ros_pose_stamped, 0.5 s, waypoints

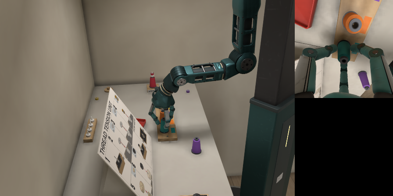R 262 241 62, 0 0 -100, -84 -55 0, 37, tips 0 -27 152, 23 13 152, -23 13 152. Base. Camera -592 1023 822, 68 -55 -48, -66 -75 -6
pose: {position: {x: 0.2623, y: 0.2408, z: 0.0619}, orientation: {x: 0.880, y: -0.476, z: 0.001, w: 0.000}}
gripper: {position: 0.0370}
thumb: {thumb_x: 0.0000, thumb_y: -0.0268, thumb_z: 0.1520}
index: {index_x: 0.0231, index_y: 0.0133, index_z: 0.1521}
middle: {middle_x: -0.0234, middle_y: 0.0135, middle_z: 0.1519}
base: {forward: 0.0000, left: 0.0000, turn_left: 0.000}

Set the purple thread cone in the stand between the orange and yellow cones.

pose: {position: {x: 0.2609, y: 0.2411, z: 0.0878}, orientation: {x: 0.880, y: -0.476, z: 0.001, w: 0.000}}
gripper: {position: 0.0375}
thumb: {thumb_x: 0.0000, thumb_y: -0.0264, thumb_z: 0.1519}
index: {index_x: 0.0227, index_y: 0.0134, index_z: 0.1521}
middle: {middle_x: -0.0236, middle_y: 0.0141, middle_z: 0.1519}
